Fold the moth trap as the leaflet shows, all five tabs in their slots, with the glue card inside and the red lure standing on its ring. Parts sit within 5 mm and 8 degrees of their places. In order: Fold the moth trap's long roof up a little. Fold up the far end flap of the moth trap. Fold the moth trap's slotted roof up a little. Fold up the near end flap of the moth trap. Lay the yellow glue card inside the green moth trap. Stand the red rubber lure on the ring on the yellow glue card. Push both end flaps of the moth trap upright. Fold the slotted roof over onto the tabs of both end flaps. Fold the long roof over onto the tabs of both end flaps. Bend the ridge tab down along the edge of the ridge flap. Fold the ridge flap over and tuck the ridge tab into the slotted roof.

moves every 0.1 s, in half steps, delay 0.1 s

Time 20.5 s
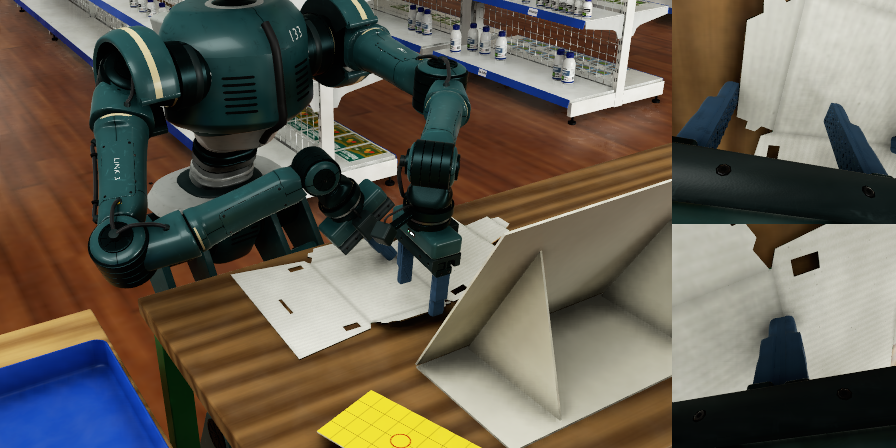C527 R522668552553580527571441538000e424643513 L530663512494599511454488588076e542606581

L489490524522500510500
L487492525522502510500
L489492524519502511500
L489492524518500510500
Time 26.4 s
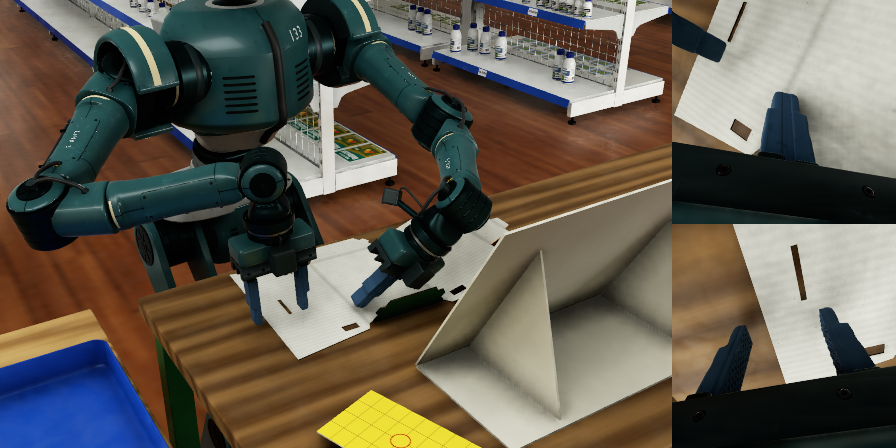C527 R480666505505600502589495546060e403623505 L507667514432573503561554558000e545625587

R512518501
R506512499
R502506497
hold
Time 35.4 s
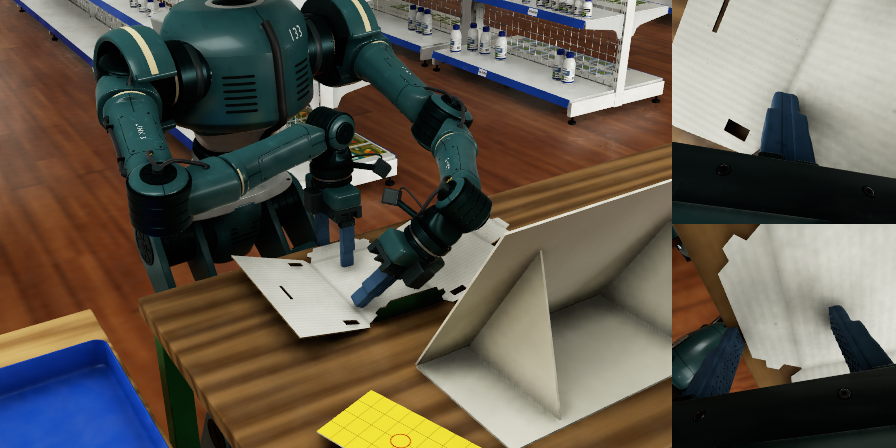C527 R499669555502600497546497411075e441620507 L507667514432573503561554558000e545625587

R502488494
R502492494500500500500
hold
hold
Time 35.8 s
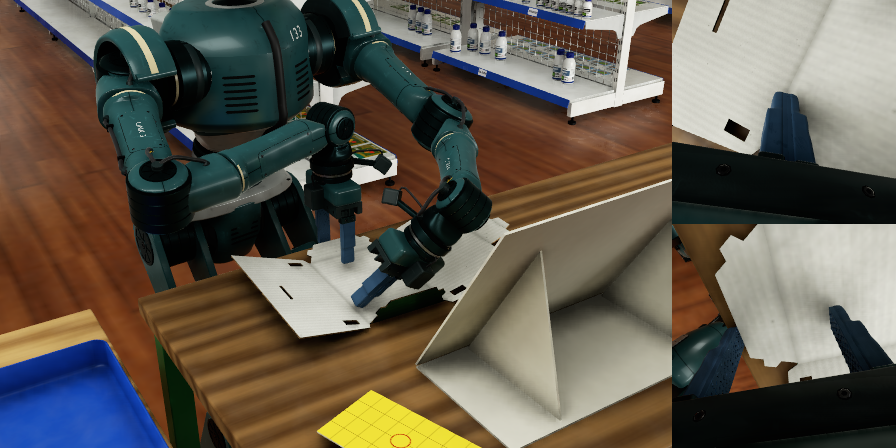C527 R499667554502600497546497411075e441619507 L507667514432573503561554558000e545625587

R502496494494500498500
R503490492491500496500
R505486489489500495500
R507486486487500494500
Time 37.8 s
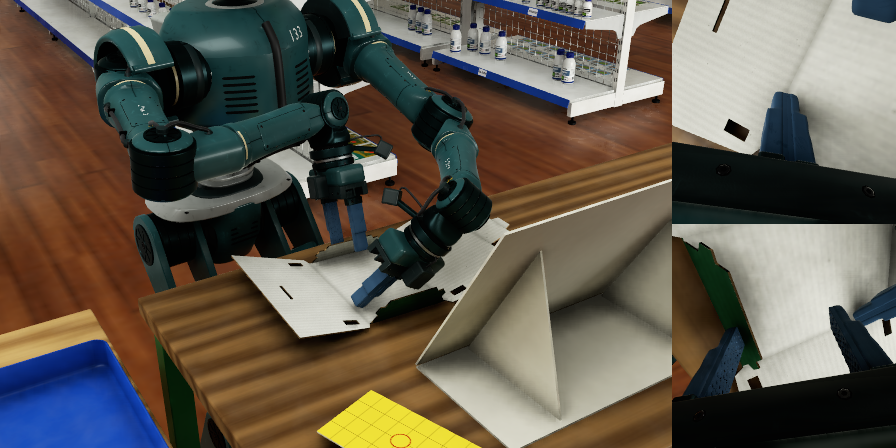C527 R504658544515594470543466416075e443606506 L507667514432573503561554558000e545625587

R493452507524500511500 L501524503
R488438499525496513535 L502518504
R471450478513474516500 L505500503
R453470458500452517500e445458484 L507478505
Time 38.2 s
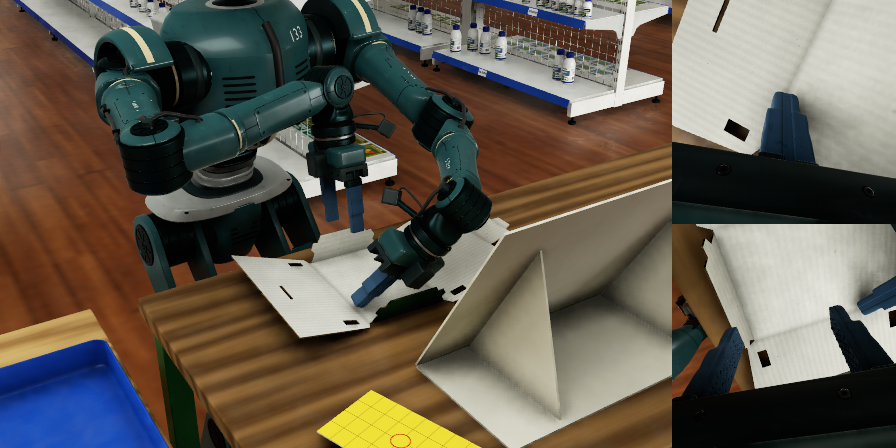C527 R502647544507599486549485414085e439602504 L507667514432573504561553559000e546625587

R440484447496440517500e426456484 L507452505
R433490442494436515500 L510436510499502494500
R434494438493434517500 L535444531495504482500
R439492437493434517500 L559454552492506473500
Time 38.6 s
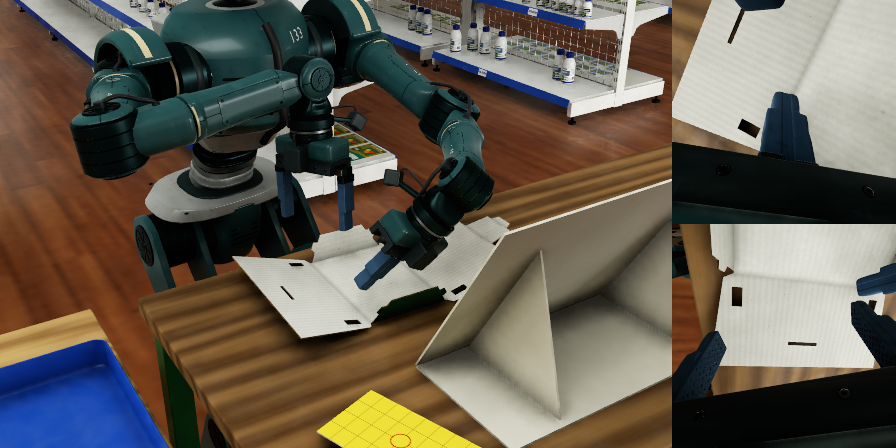C527 R489644532502599485583490445110e422596501 L510657516436576504564551558000e552620590

R449494436493436517500 L572462564491508467500
R460496431491438516500 L574464565491508467540
R476498418489444509500 L576470562493502468540
R494500409484452501500 L579480559496496471540
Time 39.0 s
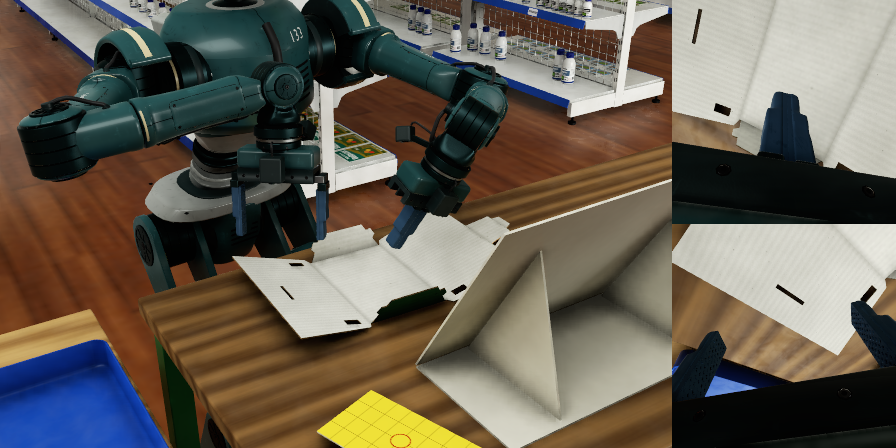C527 R478642517499598479600499491110e408596501 L525648530456590500577537552006e567613603

R515502401483456496500 L580492553503486475534
R528504396482458495500 L580500545508474481500
R534504394482458495500e486502503 L583506542509470484500
R538502395482458495500 L583508542507470483500
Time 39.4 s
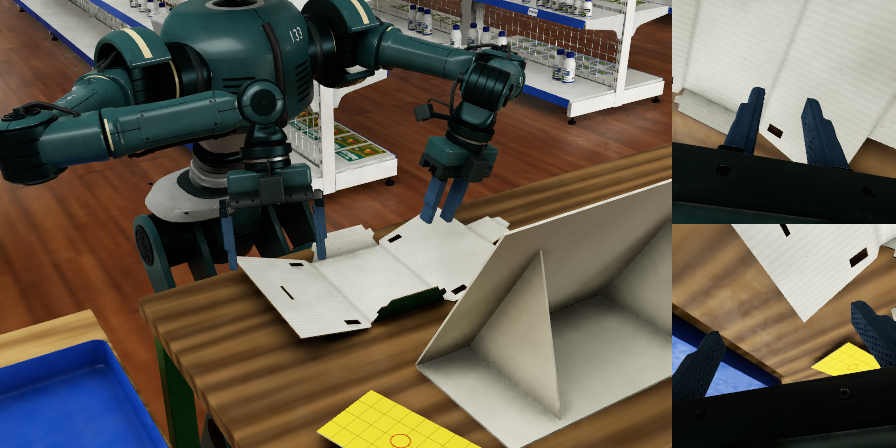C527 R482643495511594468597497524110e401598502 L543646541473596498574523563042e575609615

R538502395481458492500 L583508542507468483500
R538504395481458492500 L583508542507468483500
R543504398481458492500 L583508542507470483500
R551504404483460493500 L583510542509470484500
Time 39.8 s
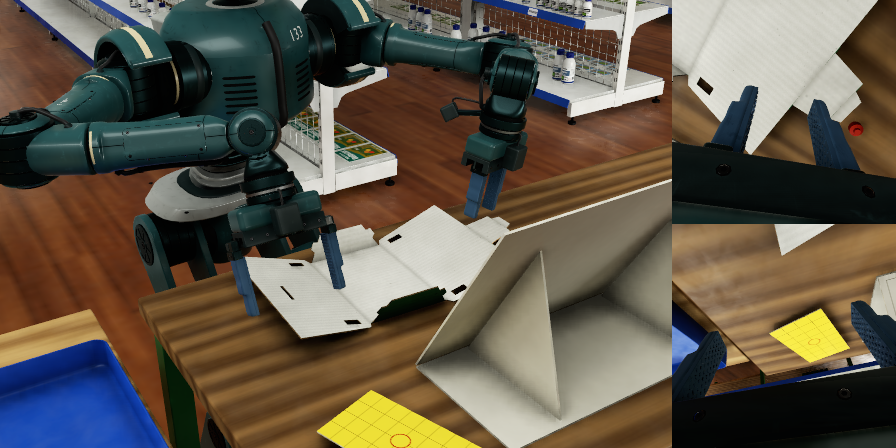C527 R490643471526589462584498554110e401600502 L561648551486599497559511580045e579608626

R559506410486468493500 L583510542509468484500
R567510417490478493500 L578512541506470485500
R575512423493486493500 L562522533505476486500
R580514429493488493500 L543536522504484491500
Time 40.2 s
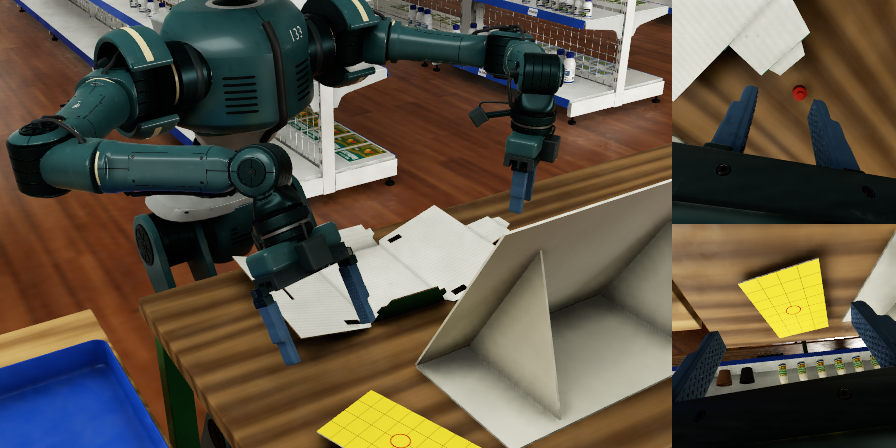C527 R503645452538584461571501571110e414603500 L579650560498600501539500592045e581607634

R572524440495490494500 L524552511501492496500
R557532456496494495500 L508558506
R536546476 L500536500500500500500
R517556492 L498512499
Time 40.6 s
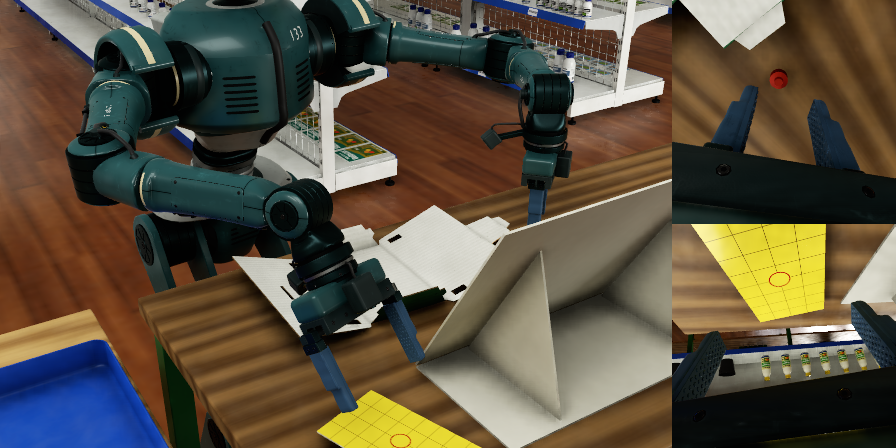C527 R516651440543581461566501575110e429607502 L583661562500600502534498594045e581611636

R506538499
R502512501
hold
hold
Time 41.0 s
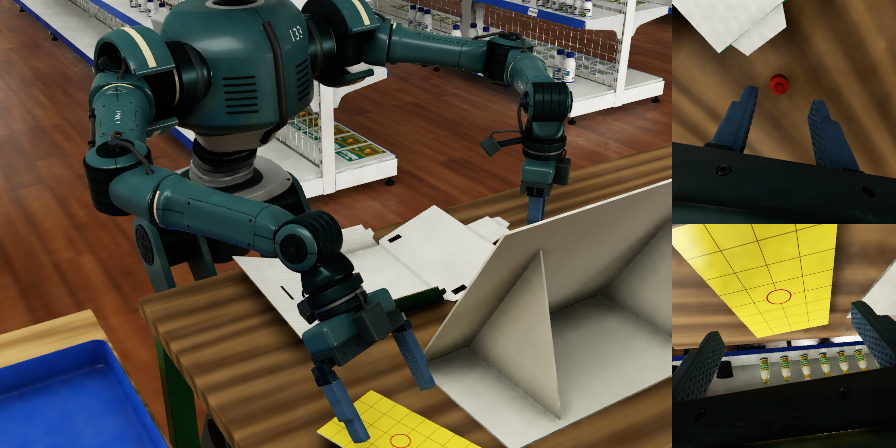C527 R517657439544581461566501575110e430609502 L583661562500600502534498594045e581611636

hold
R500502500500498500500
R502510497
R506526492
R508534491501500498500
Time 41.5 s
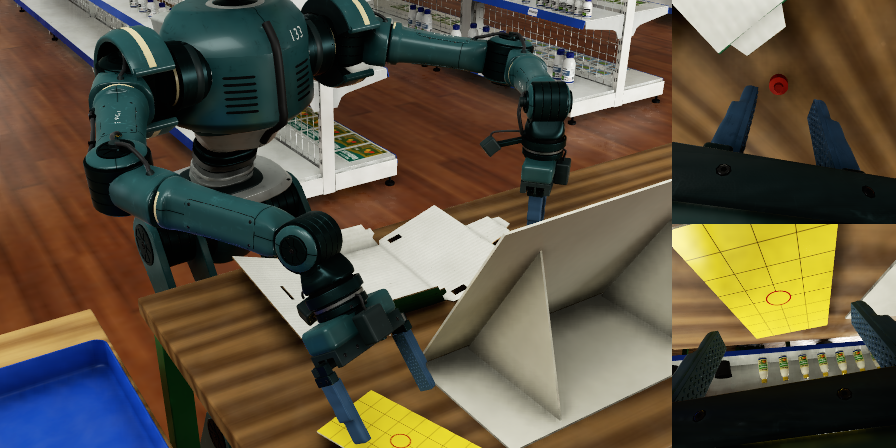C527 R517659439544581461566501575110e432610503 L583661562500600502534498594045e581611636

R505532493
R502524497
R500518500
R500510500
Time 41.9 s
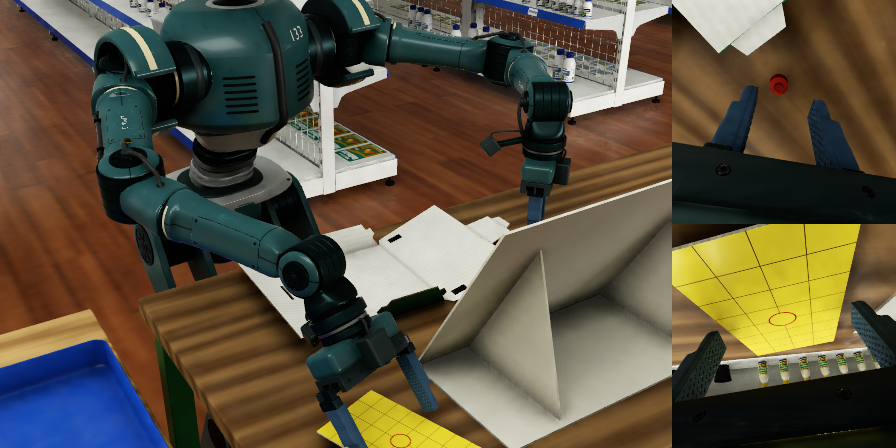C527 R518665438545581461566500575110e434613503 L583661562500600502534498594045e581611636

hold
hold
R500500500500500500497
hold
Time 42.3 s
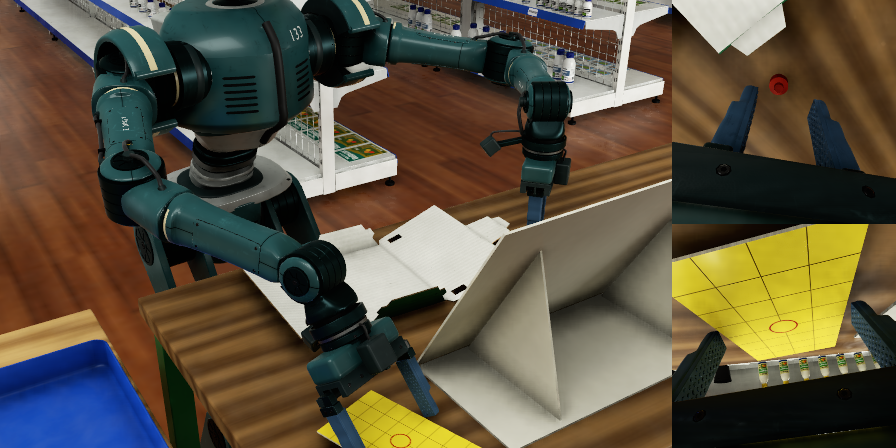C527 R518666438545581461566500575108e434613503 L583661562500600502534498594045e581611636

R500500500500500500497
hold
R500500500500500500497
hold
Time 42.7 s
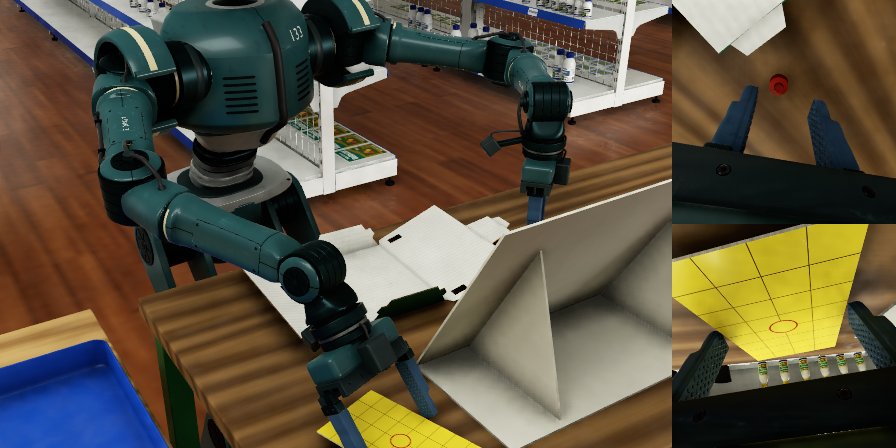C527 R518666438545581461566500575102e434613503 L583661562500600502534498594045e581611636

R500500500500500500497
hold
R500500500500500500497
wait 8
R500498500
R500496500
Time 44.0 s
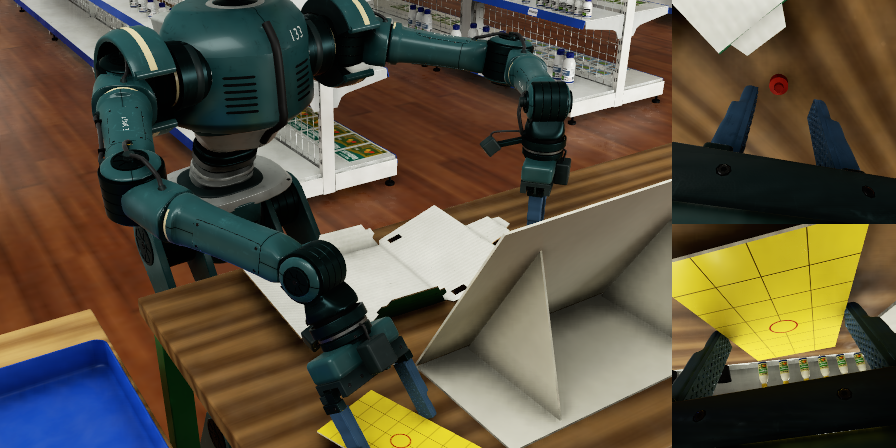C527 R518666438545581461566500575099e434613503 L583661562500600502534498594045e581611636

R500486500
R500474500
R500454500
R500436500
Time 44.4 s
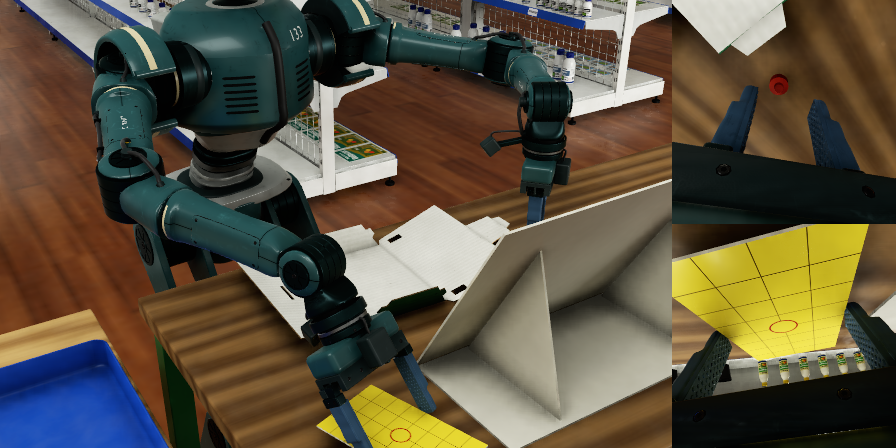C527 R518662438544581461566500575099e433611503 L583661562500600502534498594045e581611636

R500426500
R502428501
R500456500
hold
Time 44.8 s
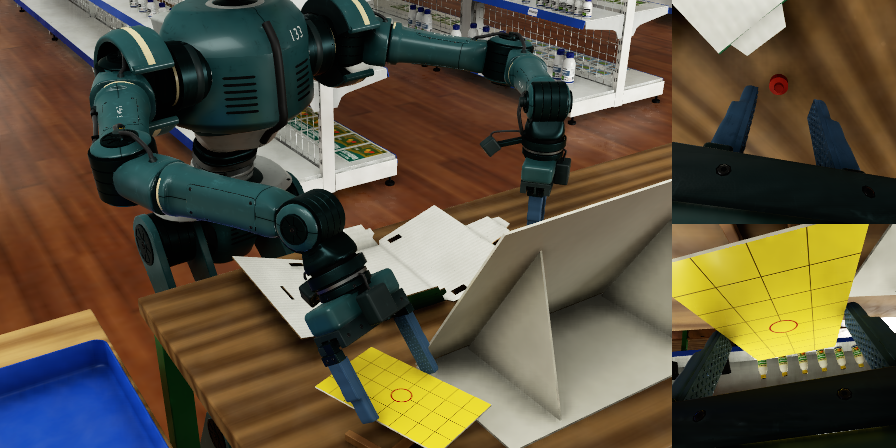C527 R518646438545581461566500575099e432604502 L583661562500600502534498594045e581611636

hold
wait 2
R499500502
R499498504
R499498502
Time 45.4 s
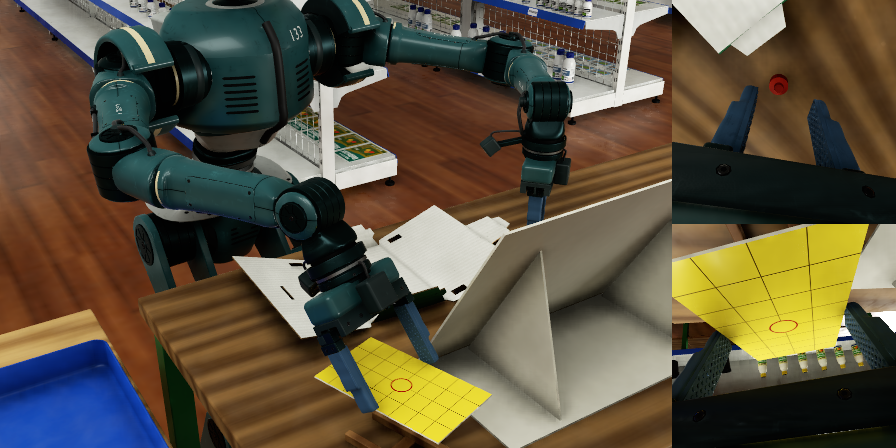C527 R518646438544581461566500575099e432604502 L583661562500600502534498594045e581611636

hold
hold
hold
R477500530500506500500
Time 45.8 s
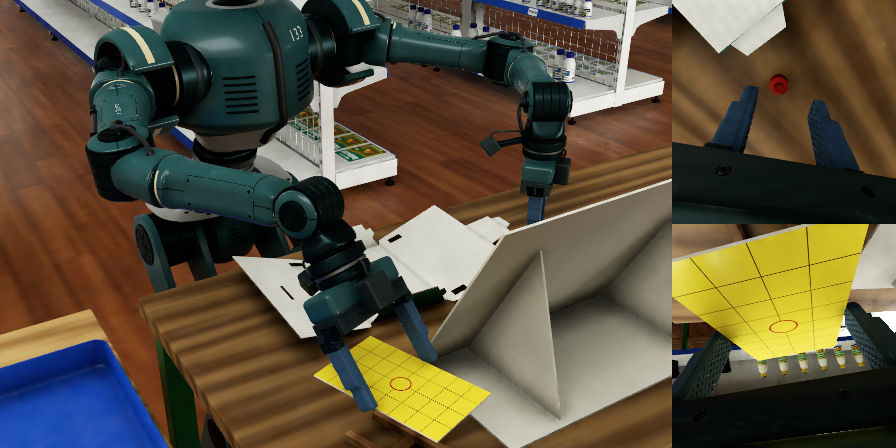C527 R518646438544581461566500575099e432604502 L583661562500600502534498594045e581611636

R451498561500510500500
R435498577500510500500
R435498581500512500500
R434500583500512500500
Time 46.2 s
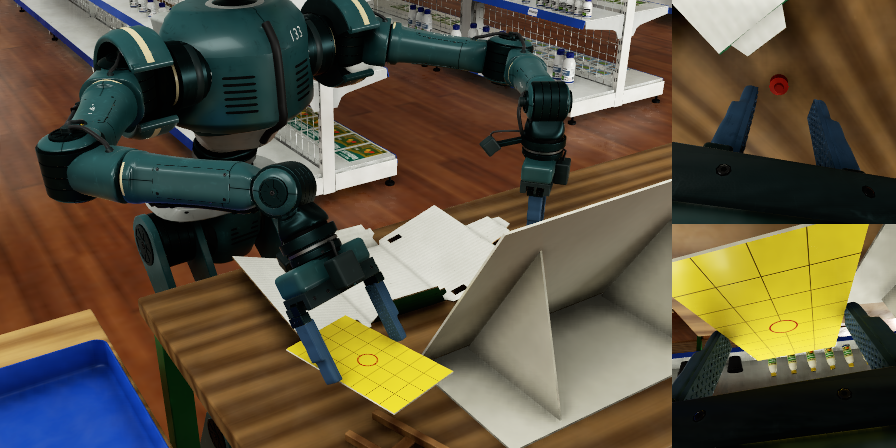C527 R506646453541581457572500570099e412603500 L583661562500600502534498594045e581611636

R435498584502512501500e425488507
R444500585502512501500
R458500585502512501500
R476502588502512501500
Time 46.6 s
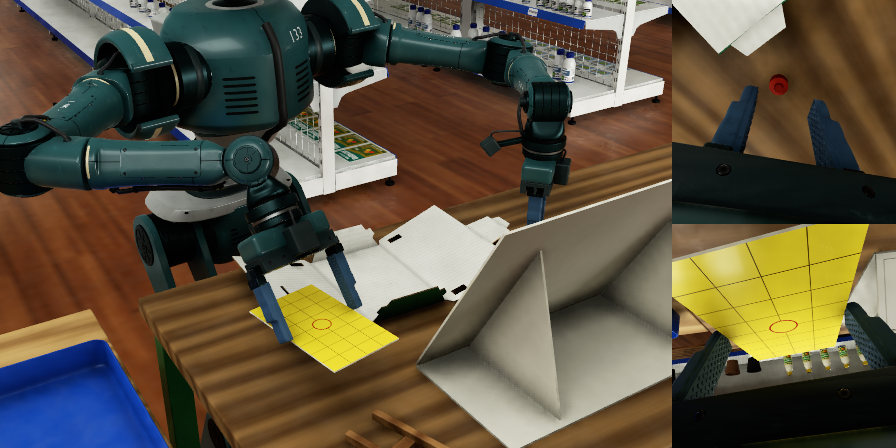C527 R494645472537581454578500563099e398602502 L583661562500600502534498594045e581611636

R494502590500510500500
R513504594500510500500
R529504595502510501500
R539502595502508501500
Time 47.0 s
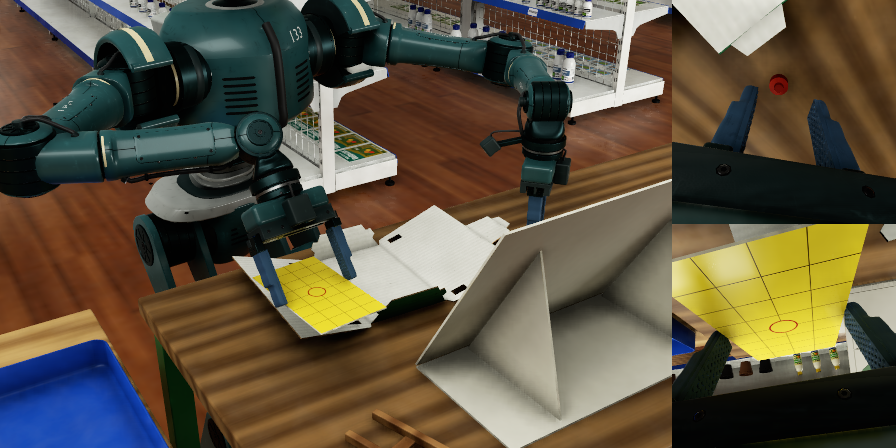C527 R496646492534581451583500556099e404602501 L583661562500600502534498594045e581611636

R544502595500508500500
R544504595500508500500
R544504595502508501500
R544504595502508501500
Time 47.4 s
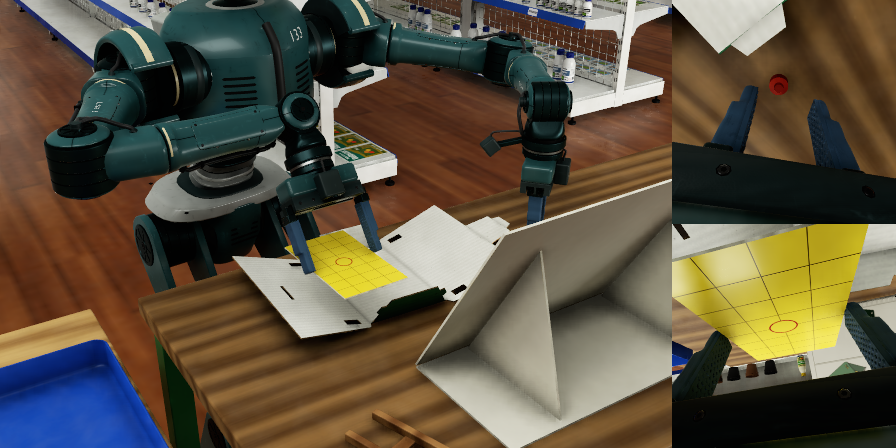C527 R504646511531581450586500552099e419602500 L583661562500600502534498594045e581611636

R544504595500508500500
R537510584500506500500e597496528
R531520568500506500500e578488527
R519538542e551494521
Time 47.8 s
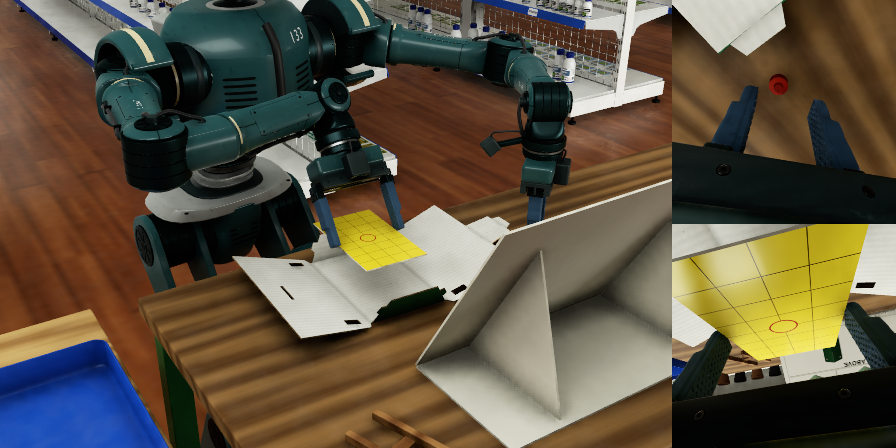C527 R514649532527581448589500546099e446602507 L583661562500600502534498594045e581611636

R509554518
R502544504
hold
R499502502 L500498500
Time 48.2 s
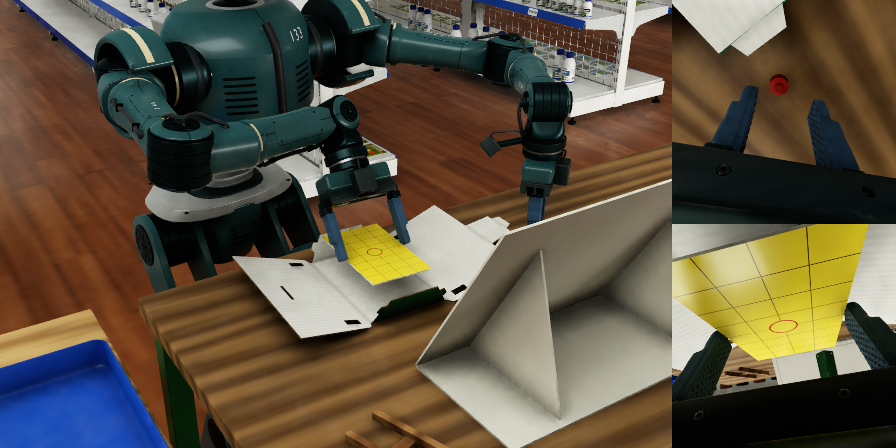C527 R515657534527581448589500546099e449604508 L583661562500600502534498594045e581611636

hold
hold
R501510498
R501526496
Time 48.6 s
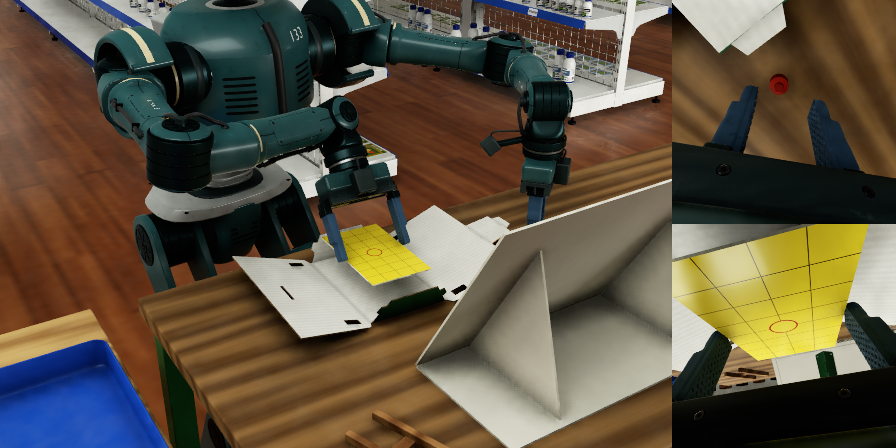C527 R515658534527581448589500546099e449605508 L583661562500600502534498594045e581611636

R501536496500502500500
R501536496
R501528498
R500520500
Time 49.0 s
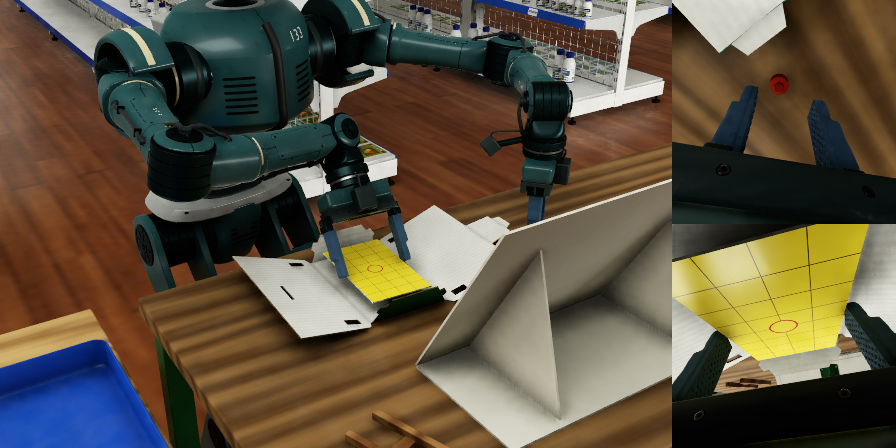C527 R515665534527581448589500545099e449608508 L583661562500600502534498594045e581611636

R500512500
hold
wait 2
R500502500
R500504500
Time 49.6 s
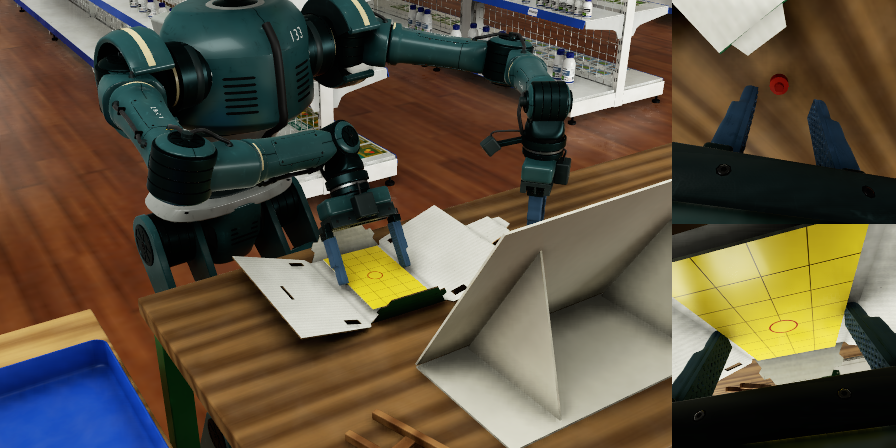C527 R515667533527581448589500545099e449609508 L583661562500600502534498594045e581611636

R500506500
R500506500
R500500500
hold
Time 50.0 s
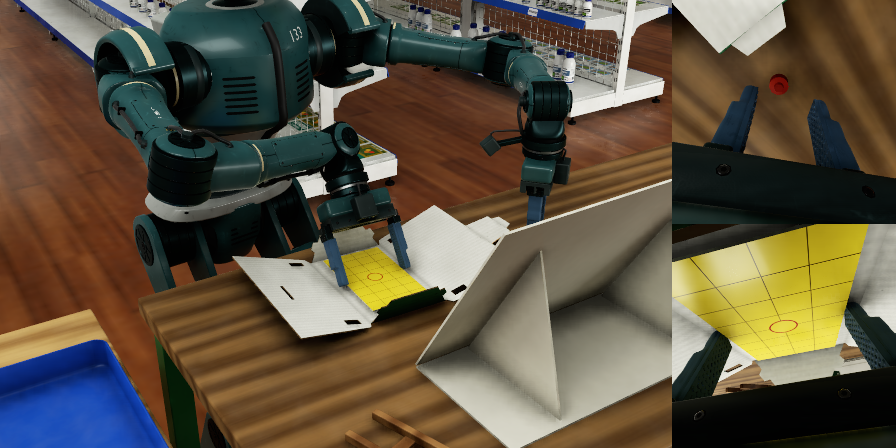C527 R515667533527581448589500545099e449609508 L583661562500600502534498594045e581611636

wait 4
R502500501500500500490 L495514497497500501500
R502498501500500500511 L490528493497502501500
L493530495
L497524498500500500467
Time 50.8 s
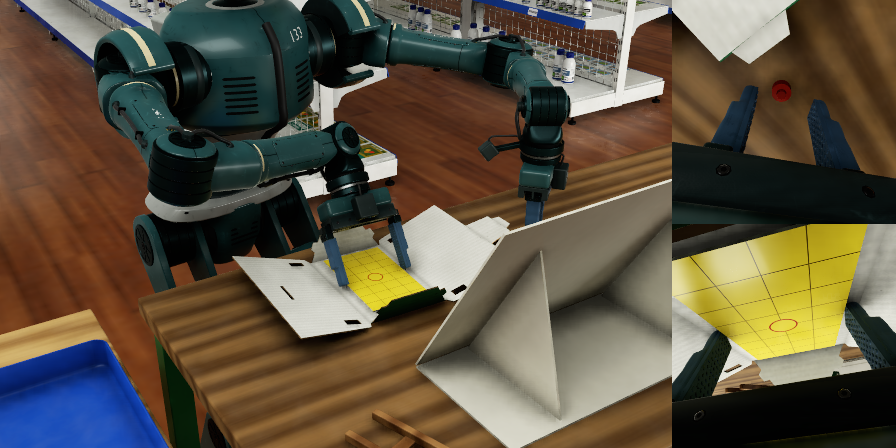C527 R515667534527581448589500545108e449609508 L582665561500600500535500594045e581613636

L498516499
R500496500 L500510500
R500478500
R500456500
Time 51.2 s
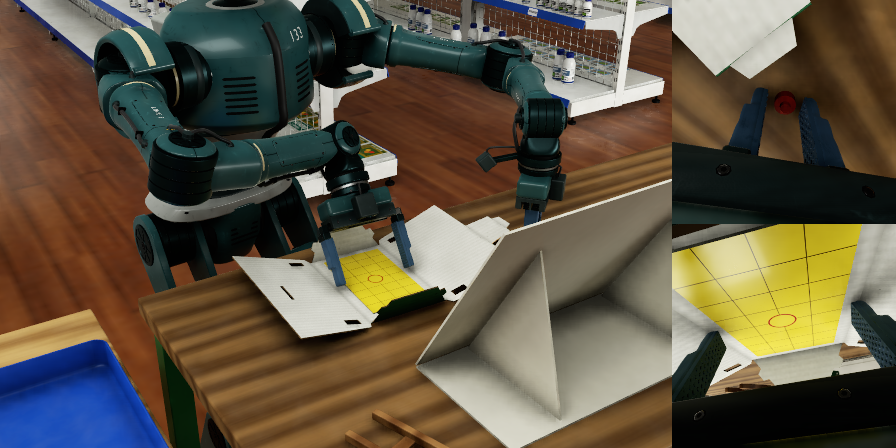C527 R515666534527581448589500545110e449608508 L582668561500600501535499594020e581614636

R500438500
R497432501500500500460 L500496500
R486436495504500501460 L500482500500500500494
R471446490509500501460 L500464500
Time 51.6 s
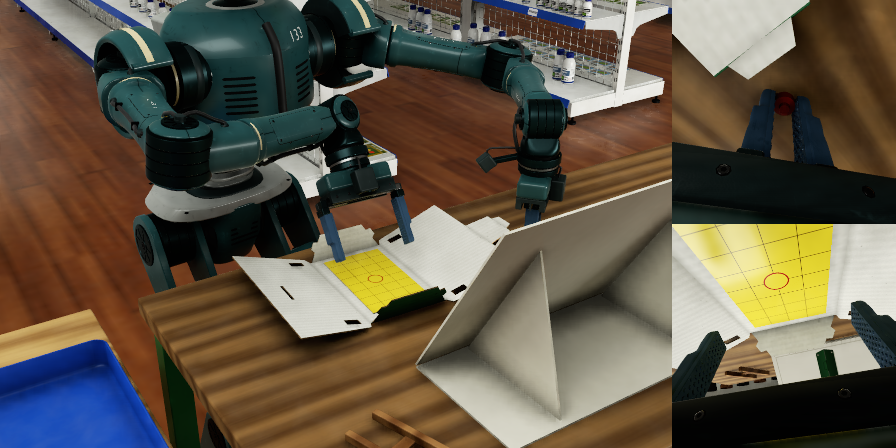C527 R514653534527581448589500545102e447601507 L582668561500600501535499594017e581613636

R445462484518498505460 L500442500
R421478480527496506460 L500426500
R409486477530496506460 L498418499
R408488476532498507460 L498424499
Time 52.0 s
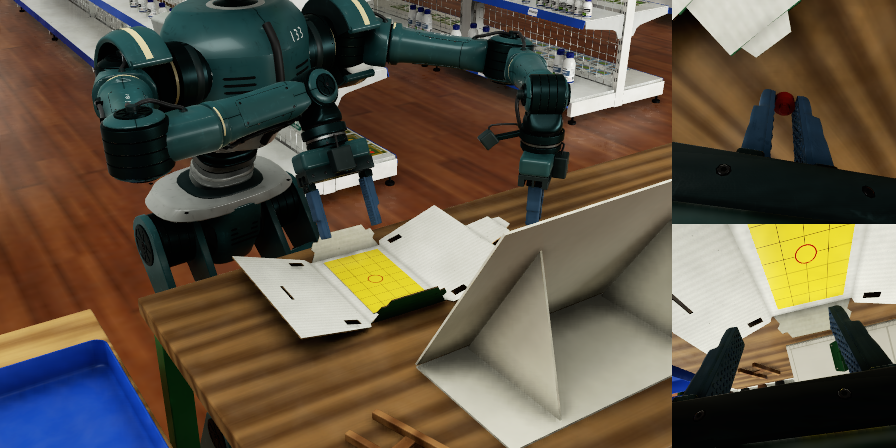C527 R501645530525589462588495547066e426599501 L582654561500600500535500594016e581608635

R407488477532498507460 L500454500500500500500
R407488477532498507460 L502486501
R405488476532498510460
R407486477532496510465
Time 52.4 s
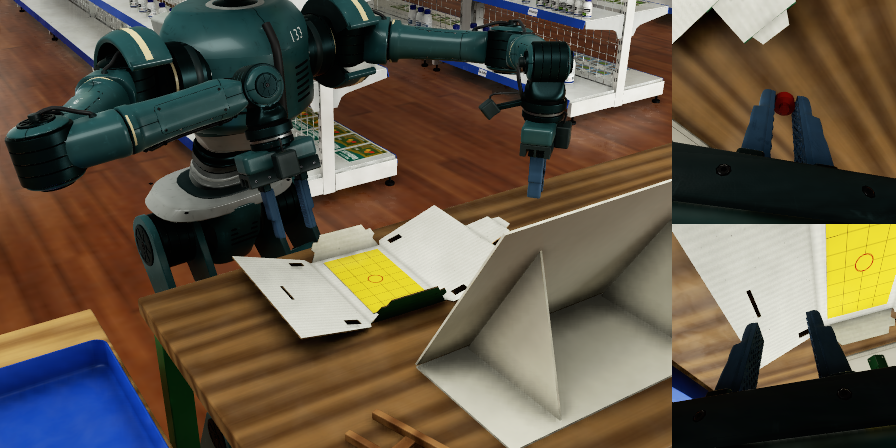C527 R480642525521597485588488546030e397600503 L582646561500600500535500594016e581605635

R408486476532496507500
R412486476530498506500 L500500500
R444492486518498505500
hold
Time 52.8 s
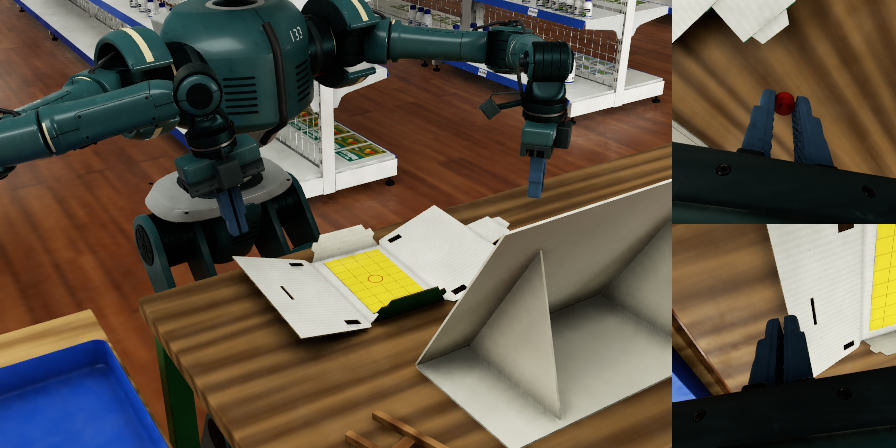C527 R461639519517598507587482545000e378601510 L582646561500600500535500594016e581605635

hold
hold
R500500500500502500500
hold
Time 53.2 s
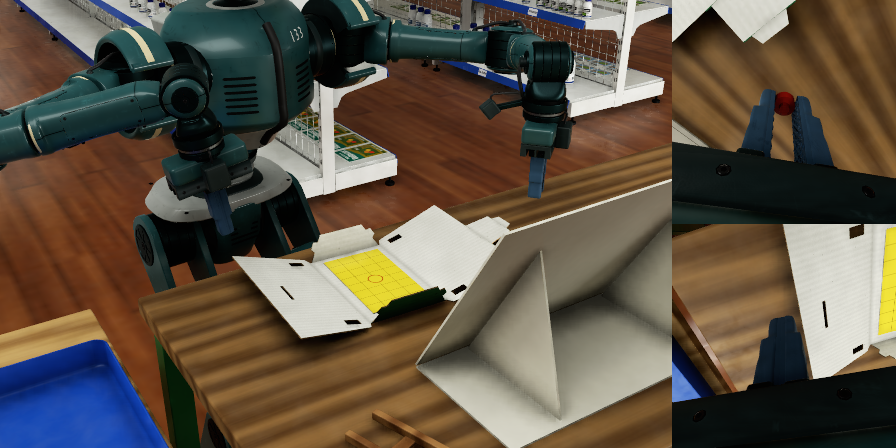C527 R460639519516598508587483545000e378601510 L582646561500600500535500594016e581605635

R500500500 L478500490500508500500
L438500474500520500500
L409500462500528500500
L402500459500532500500
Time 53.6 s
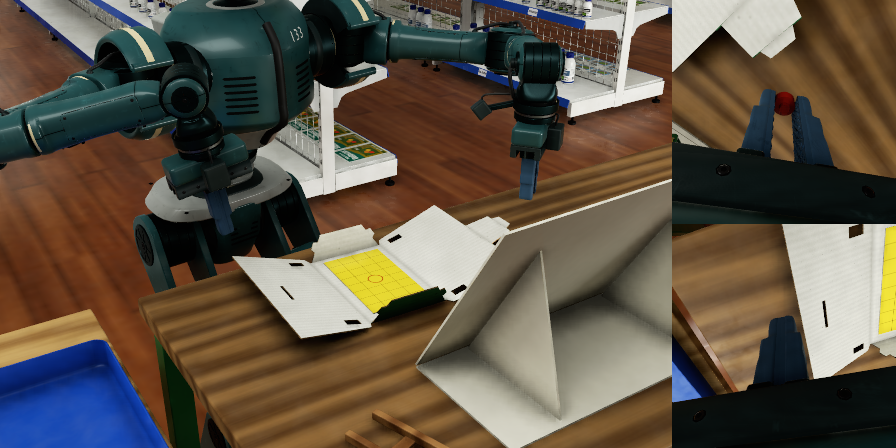C527 R460639520516598508588482545000e378601510 L573646557500600500544500590016e580606629

L403500461500532500500
L405500459500532500500
L403500458499530502500
L402500459499530502500
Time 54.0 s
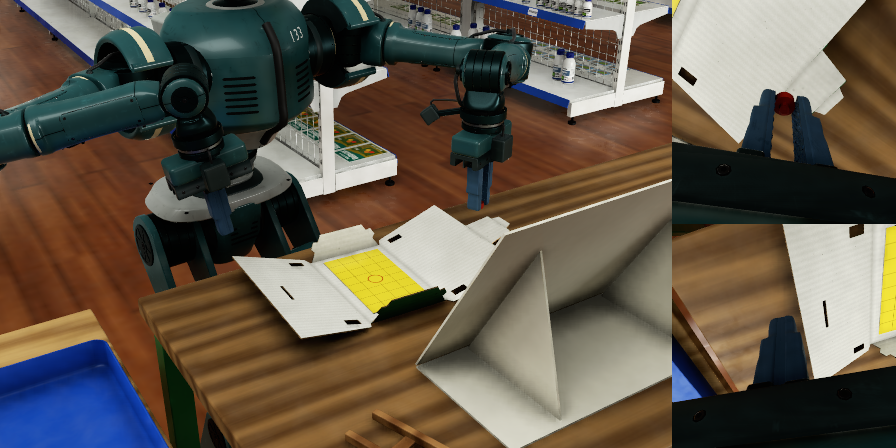C527 R460639519516598508588483545000e378601510 L551646548501600500565499576016e575606615

L403500461500532500500
L405500459500532500500
L408502461499530502500
L414508463499530502500
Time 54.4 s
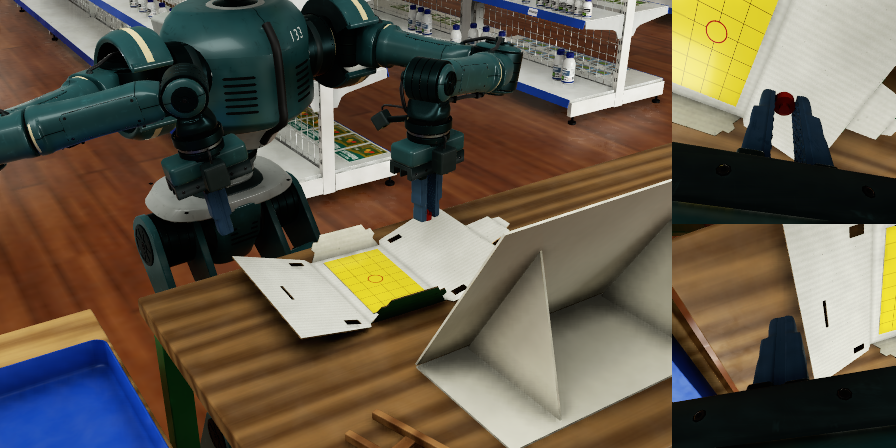C527 R460639519516598508588483545000e378601510 L530646539500600500581500559016e566605601

L431518470500526500500
L453534480500514500500
L475548490
L492558497
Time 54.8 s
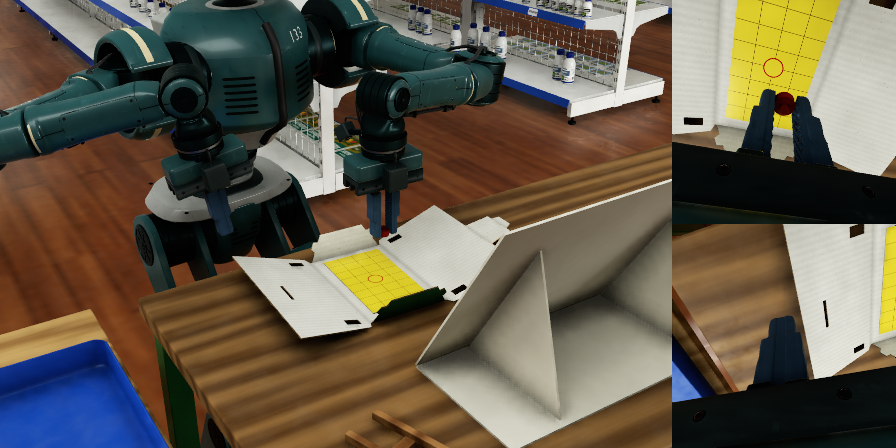C527 R460639519516598508588482545000e378601510 L517651533500600500589499546016e559608594

L498550499
L500524500
hold
hold
